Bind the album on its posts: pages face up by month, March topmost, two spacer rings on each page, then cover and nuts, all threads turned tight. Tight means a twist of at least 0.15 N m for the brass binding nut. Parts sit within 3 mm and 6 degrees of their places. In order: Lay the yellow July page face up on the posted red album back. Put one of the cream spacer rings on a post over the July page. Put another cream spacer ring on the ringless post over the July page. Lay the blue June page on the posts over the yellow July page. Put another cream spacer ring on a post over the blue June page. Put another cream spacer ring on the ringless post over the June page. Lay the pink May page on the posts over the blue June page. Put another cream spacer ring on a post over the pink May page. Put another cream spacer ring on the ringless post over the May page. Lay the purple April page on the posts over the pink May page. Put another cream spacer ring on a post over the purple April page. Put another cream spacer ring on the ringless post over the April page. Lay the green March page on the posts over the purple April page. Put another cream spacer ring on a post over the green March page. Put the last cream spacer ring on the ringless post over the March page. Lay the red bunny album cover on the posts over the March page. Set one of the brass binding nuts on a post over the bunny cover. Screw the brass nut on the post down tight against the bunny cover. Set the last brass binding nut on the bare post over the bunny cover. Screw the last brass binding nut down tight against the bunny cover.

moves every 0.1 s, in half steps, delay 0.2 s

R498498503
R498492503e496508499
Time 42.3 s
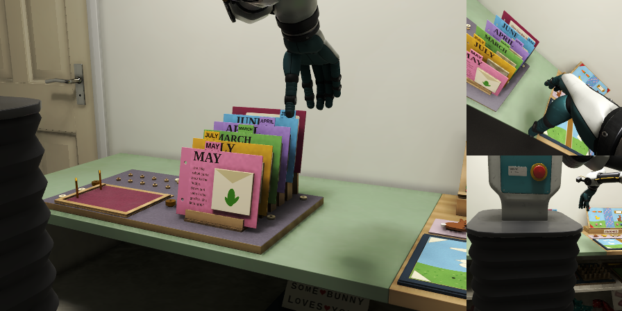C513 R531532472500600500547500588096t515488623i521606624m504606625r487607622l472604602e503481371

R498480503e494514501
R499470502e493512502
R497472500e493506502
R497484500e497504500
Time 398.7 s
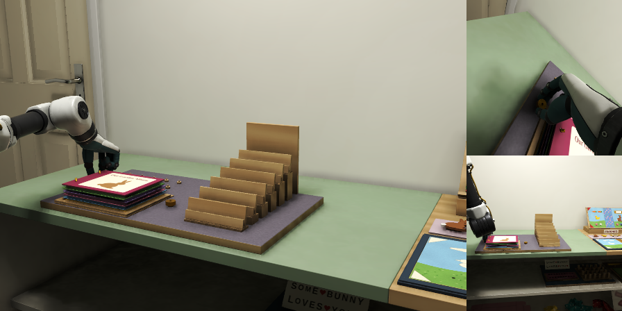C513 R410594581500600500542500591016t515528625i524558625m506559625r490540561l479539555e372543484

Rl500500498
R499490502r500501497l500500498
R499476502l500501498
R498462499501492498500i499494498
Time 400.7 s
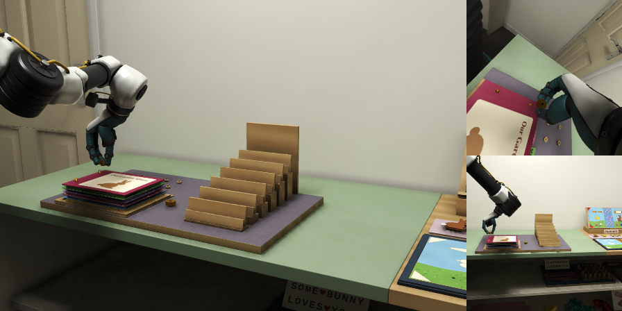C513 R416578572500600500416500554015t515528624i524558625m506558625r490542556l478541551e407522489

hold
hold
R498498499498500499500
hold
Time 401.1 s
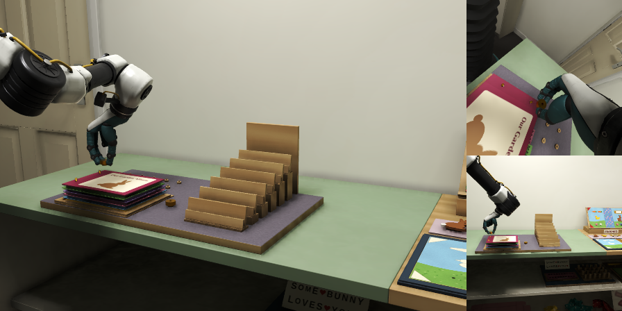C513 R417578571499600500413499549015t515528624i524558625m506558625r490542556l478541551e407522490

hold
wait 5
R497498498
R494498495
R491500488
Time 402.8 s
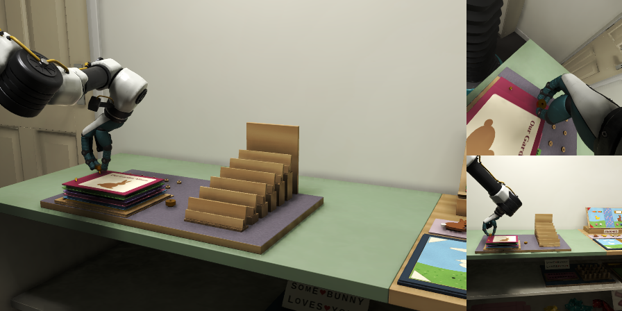C513 R414581567500600500413500549015t515528624i524558625m506559625r490543556l478541551e407522486

R498502499
R498500499
hold
hold
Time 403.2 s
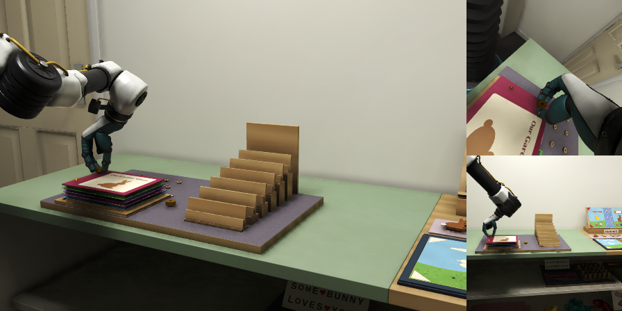C513 R414582567500600500413500549015t515528624i524558625m506559625r490543556l478541551e406522486

hold
R500498500500514500500
R501496498500530500500t500510498i498495499m500495498
R502496497500550500500t500509498i499496499
R502496497501564498500t500508498m500496498
R502498497500576497500t501506498l500500501
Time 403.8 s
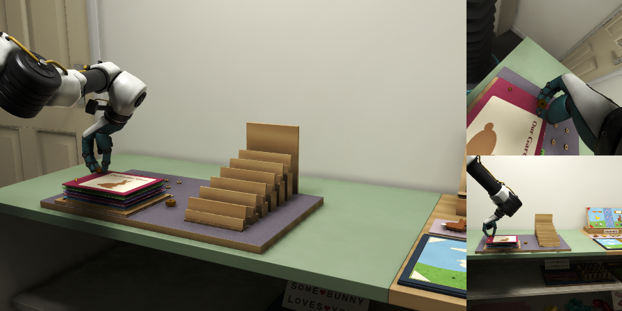C513 R414582567500600500419500559015t514529624i524559626m506559626r490543556l478541551e407520481

R501498496498584499500t501504499i499496499m500496498r500500501
R501498496500588500500r500499502l501499502
R498498496500590500500t501504499i498494498m500493497r500499502l501499502
R497498498501590498500t501505499
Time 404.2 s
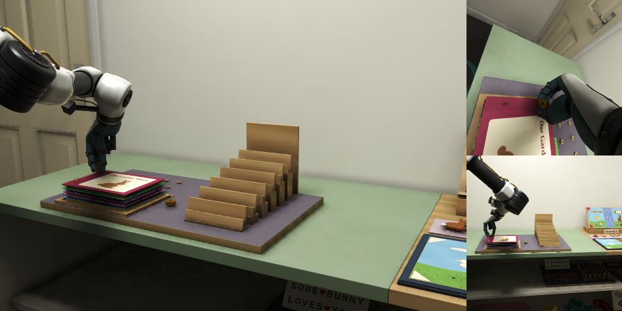C513 R415582567500600499458501591016t514530624i525560626m506561626r490543557l478541552e407518469

R497498498501594498500
R497498498501598498500t501506499i498492498m500492497r500501499l500501499
R497500498498604499500t502506499m500492497
R497500500498612499500m500493498r500501498
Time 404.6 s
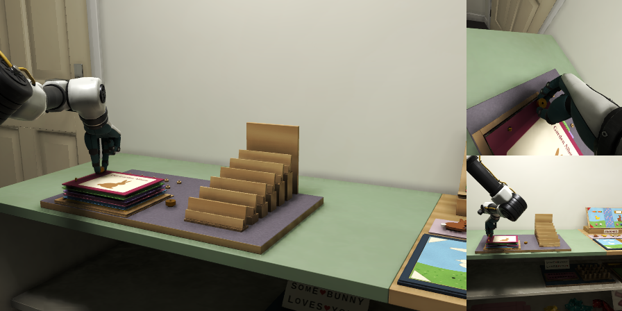C513 R415582567500600500516500599016t514530624i524560626m506561626r490542559l479540553e394528464

R497500500498622499500i498493498l500500499
R496500499498626499500t501504499i499494498m500494498
R496500499497628500500t501503499i499495498m500495498r500499501l500500501
R494500501497626500500t500502499i499496498m500496498r500499502l501499502
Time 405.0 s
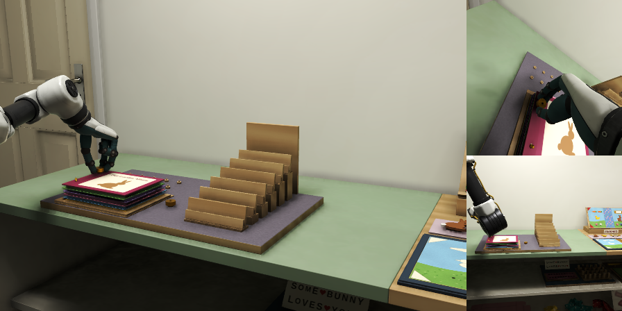C513 R415582567500600501578500562016t515530624i524560626m506560626r490543557l478541552e370543477

R496500502497624500500t500502500r500499503l501499503
R497498500498626499500t501503499r500499503
R500498500498618499500t502507499i498494498m500493497r500500501
R498496499498582499500t502509498i498494498r499501499l500501499
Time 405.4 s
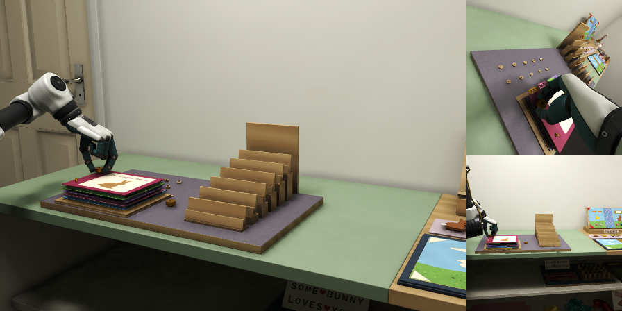C513 R415582567500600501599500485017t514528624i524559625m506560626r490542559l479540554e360545499

Rt502510498i499494498m500493497r499500497l500501498
R497496500499510502500t502511497r500501497
Rl500501498
Rt502510498r500501498
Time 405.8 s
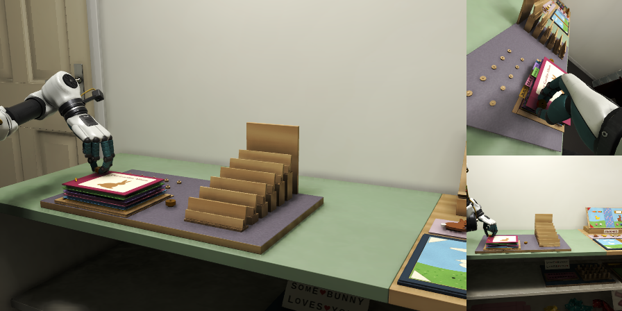C513 R415582567501600500582500443016t514528624i524558625m506559625r490542558l478541553e362543508

hold
hold
R496498502500482500500t502507498i499496499m500495498
R495498504500460500500t501502500i500499500m500498500
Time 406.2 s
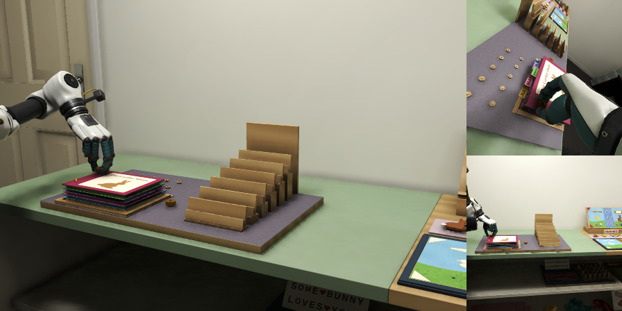C513 R415582567500600500582500442015t515528625i524558625m506559625r490543556l478542551e362543509

R492498501500426500500t500499500i500501500m500501500
R492498501500400500500t499496500i500503500m500503500
R493498500501384498500t499494499i500504499m500505499
R494498498503378500500t499495500i500509499m500510499r500499504l501498503
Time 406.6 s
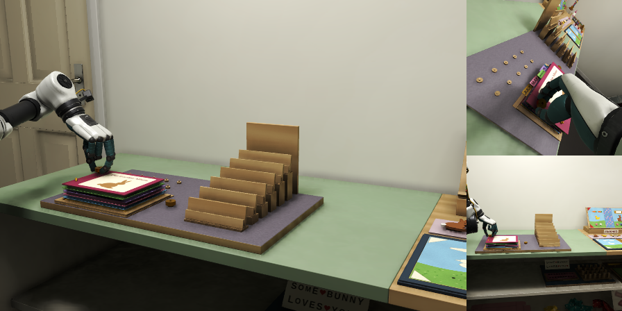C513 R415582567499600499598500480019t515527625i525562626m506561626r490543556l478542551e360545498

R497498498503380500500t500499500i499509499m500509499l500499503
R500498497500378500500i499506500m500505500r500498507l501498505
R500498497500380500500i499501500m500500501l500499503
R500498497500378500500m500498500r500499505l500500503
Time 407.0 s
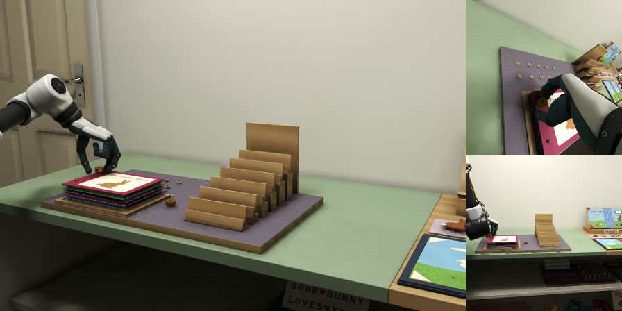C513 R414583567500600500582500557032t515524624i524571625m506571625r490541561l478540555e370542476

R500496497502386501500r500500502l500500502
R501496498502394501500r500500502
R501496498502402501500l500500501
R502498501499408502500l500500501
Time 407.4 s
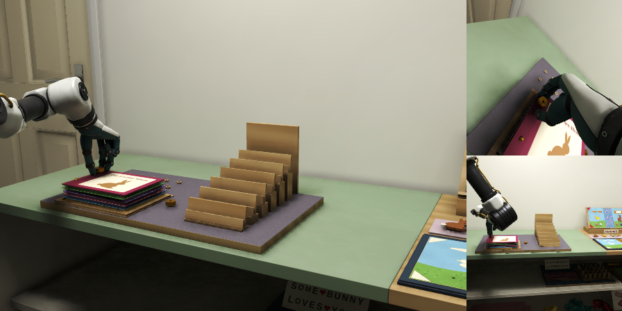C513 R414582566501600500512500599030t515524624i524570625m506569625r490540565l478540558e394528464

R503498500499414502500
R503498502499414502500
R503498500499412502500
R502496501499408502500l501499501
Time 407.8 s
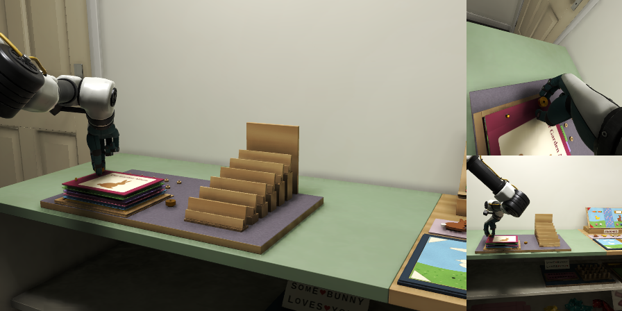C513 R415583566501600500462501592030t515524624i524570625m506569625r490540566l478540559e407518469

R502494501500398500500
R499496504500390500500
R496496505499384502500
R493496502499386502500
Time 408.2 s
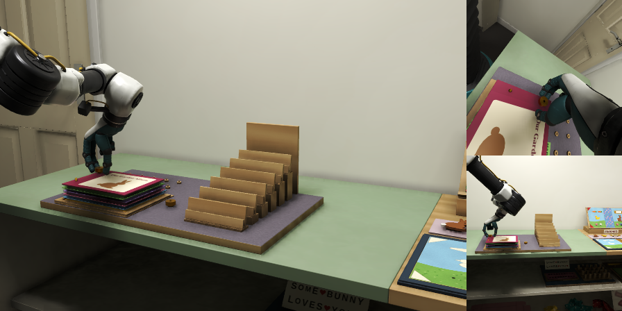C513 R416583566501600500413501550030t515524624i524570625m506569625r490540566l479539560e407522485

R493494502499422502500
R496496499497464500500
hold
hold
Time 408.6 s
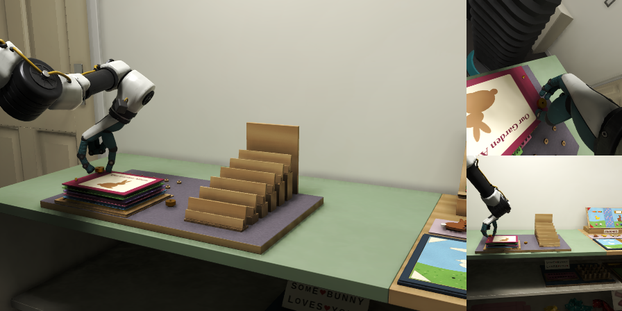C513 R415583567499600501400499499030t515524624i524570625m506569625r490540566l479539560e400526503

hold
hold
R497496500500504500500t500505500i500497500m500496500
R497496500500508500500
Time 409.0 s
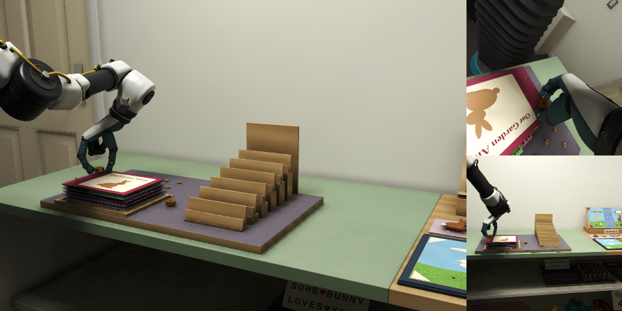C513 R415583567500600500400500499030t515524624i524570625m506569625r490540566l479539560e400526503

R498496499500510500500t500505500i500497500m500496500
R498496499500510500500t500504500i500497500m500495500
R498498499501510498500i500497500
R498498499501512498500t500499500i500497500
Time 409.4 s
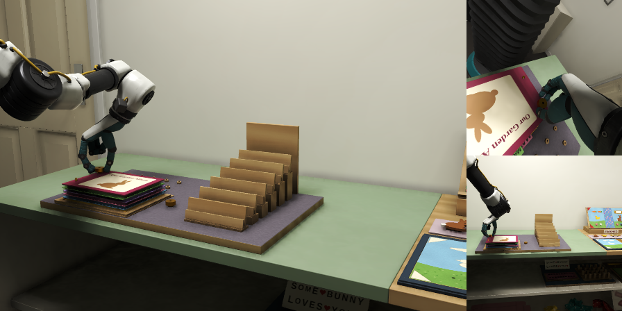C513 R415582567499600500400499505021t515529624i524566625m506565625r490540566l479539560e401526502

R498498499500518500500t500501500i500501501m500499500
R498496499500530500500t501511497i499498499m500495498r500500499l500500499
R500498497500562500500t502518494i499494498m500492496r500500497l501500497
R501498496500594500500t501511497i499496499m500494498
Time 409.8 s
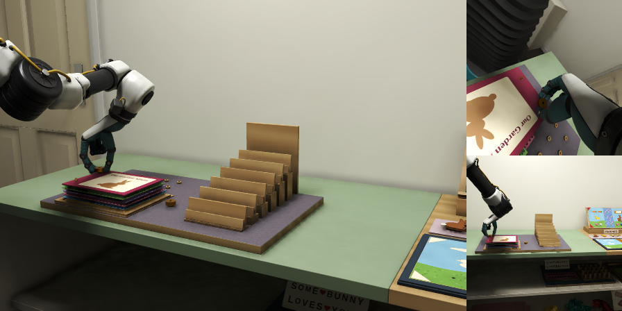C513 R415583567500600500401500517019t515530624i524565625m506563625r490540566l479539560e402525498

R499496494500606500500t502511497i500496499m500494498r500500497
R496496495500604500500t502511497i499494499m500492498r500500497l501500497
R495498496500600500500t502512496i499493498m500491496
R497498498500596500500r500500497
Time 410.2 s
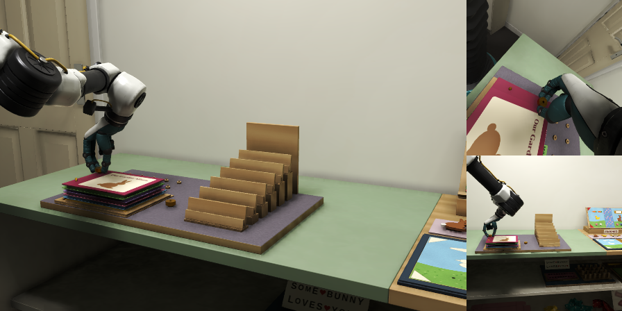C513 R415583566500600499430501572016t515533624i524565625m506563625r490540562l479539556e408519478

R496496499501592498500t502511497i499494498m499493497r500500497l500500498
R496496499501590498500t502510497l500500498
R494496501501588498500r500501497
R494496501501592498500l500501499
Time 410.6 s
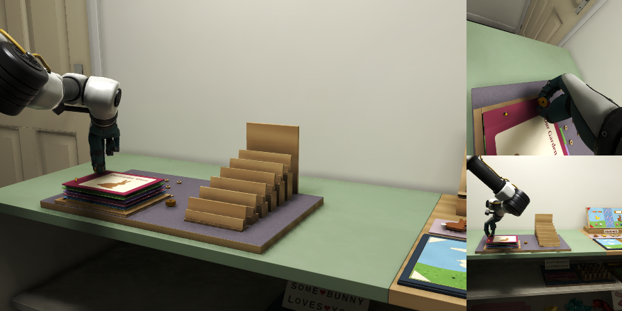C513 R415583566500600499484501599016t515533624i524564625m506563625r490540559l479539553e404520466

R494496501501598498500
R496496502501606498500
R496496502498614499500r499501499l500501499
R496496505498618499500
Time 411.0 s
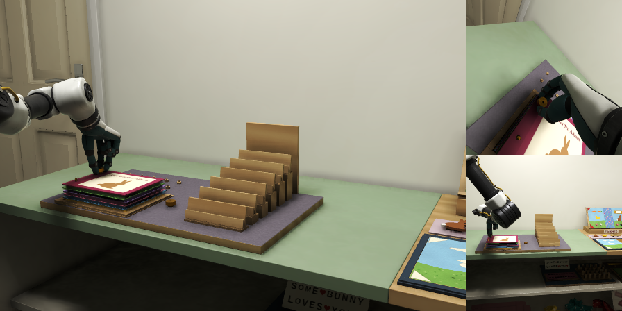C513 R415583566499600500545500589016t515533624i524564625m506563625r491541557l479540552e386533466

R496496505498620499500
R496496505498622499500r500502499l500501499
R496496505498622499500
R498496506498622499500
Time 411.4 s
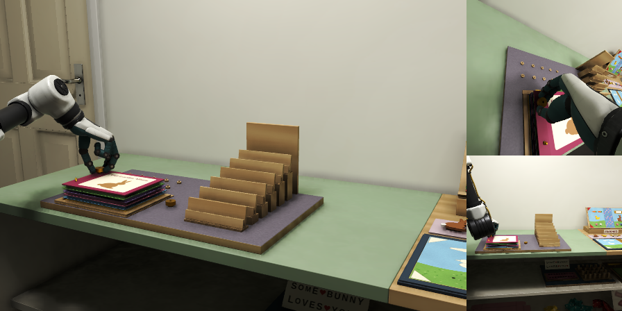C513 R414583567499600501595501532016t515533624i524564625m505562625r490542556l478541551e365545483

R500496503498620499500
R503496502498614499500
R502494501498576499500
R502494501497536500500t502513496
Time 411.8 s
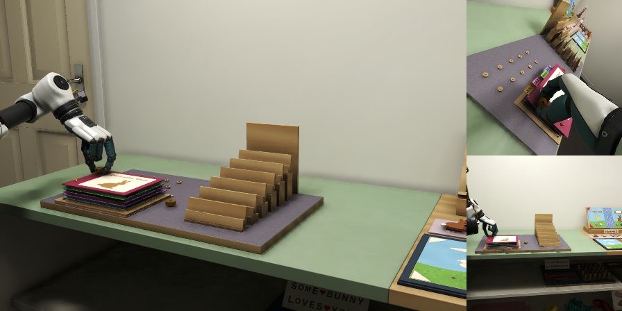C513 R415583567500600501590501456016t514532624i524563625m505562625r490543556l478542551e360544504

hold
hold
hold
R500494500498482499500t501507498i500498499m500497499
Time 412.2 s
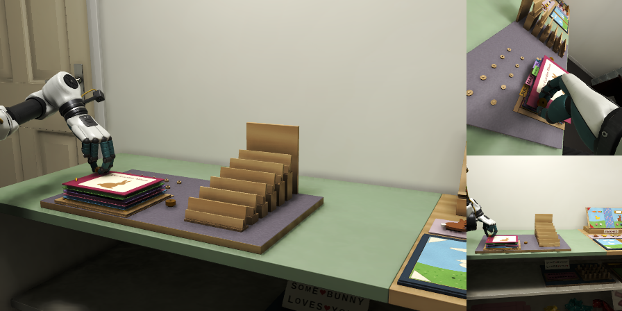C513 R415583567500600500582501442016t514532624i524563624m505561625r490543556l478542551e362543509

R498496499498460499500t499500500i500499500m500500501
R496496499501426498500t500498500i500502500m500502500
R493496500500400500500t500496500i500505500m500505500
R494496498500382500500t500496500i500505500
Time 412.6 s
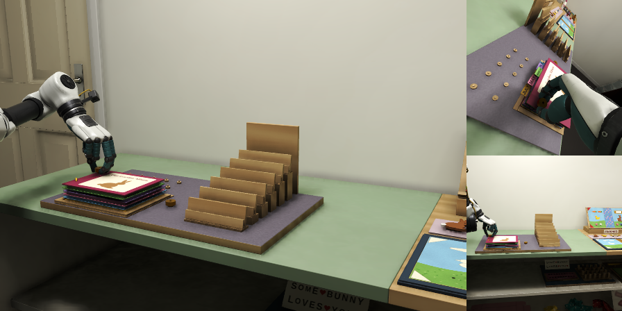C513 R415583567500600500593500463018t514530624i524563625m505562625r490543556l478542551e360545503

R497496498500380500500i500503500
R498496496501380498500t500498500m500503500r500499502l500499501
R497496498503380500500t501498500i500500501r500497503l501498505
R497498498502378501500i500501501m501502500r500499505l500499504
